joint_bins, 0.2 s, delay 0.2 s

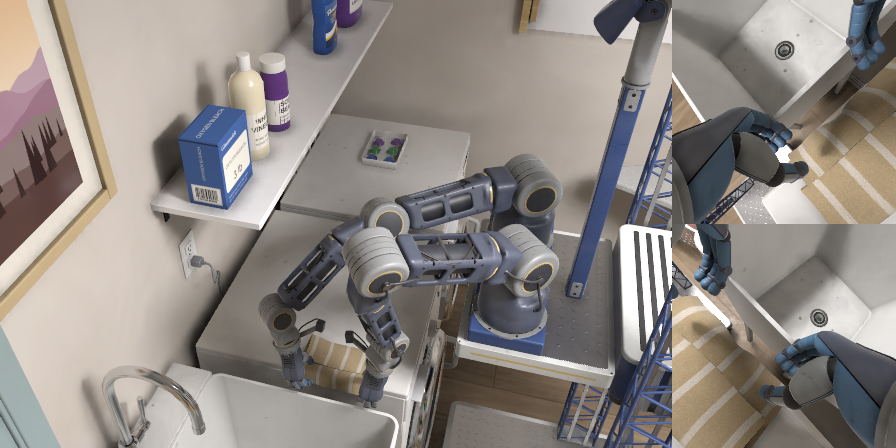R joints -29 89 28 40 -20 63 -46, 642 244 35, -20 -55 -81, -12 84 -54, 32, tips 12 17 105, 17 62 105, 4 62 105, -10 62 103. L joints 42 63 14 135 18 -28 41, 495 245 34, 17 -58 -80, -4 -81 58, 33, tips 12 -16 104, 18 -62 105, 3 -61 105, -11 -62 102. Torso joints 733. Camera 259 1223 1377, 23 -73 -64, -96 -29 -1

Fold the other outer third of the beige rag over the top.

127 129 128 125 128 129 128 103 128 128 128 128 128 128 128 128 128 128 128 128 128 128 128 128 127 128 128 105 128 128 128 128 128 128 128 128 128 128 128 128 128
